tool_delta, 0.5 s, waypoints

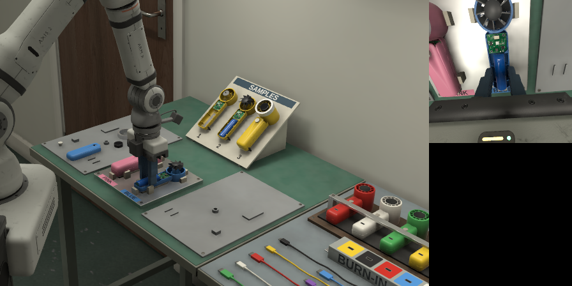R -146 903 1578, 0 100 0, 66 0 -75, 26. Base. Camera 942, 1 45 89, 100 -2 0

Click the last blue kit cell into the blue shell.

R501500485 B500500500
